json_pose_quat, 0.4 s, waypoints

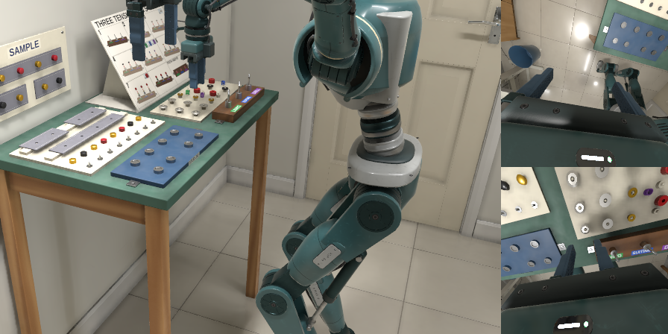R 466 -28 972, -1 0 -100, -2 -100 0, 36. L 333 464 1205, 0 0 -100, 0 -100 0, 110. Base. Camera -126 1332 1466, 26 -85 -45, -95 -32 5
{"right": {"position": [0.466, -0.028, 0.972], "rotation": [0.000, 1.000, -0.010, -0.004], "gripper": 0.036}, "left": {"position": [0.333, 0.464, 1.205], "rotation": [0.000, -1.000, -0.001, -0.001], "gripper": 0.110}, "base": [0.000, 0.000, 0.000]}

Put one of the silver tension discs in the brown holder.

{"right": {"position": [0.471, -0.031, 0.888], "rotation": [-0.002, 1.000, -0.015, 0.002]}}
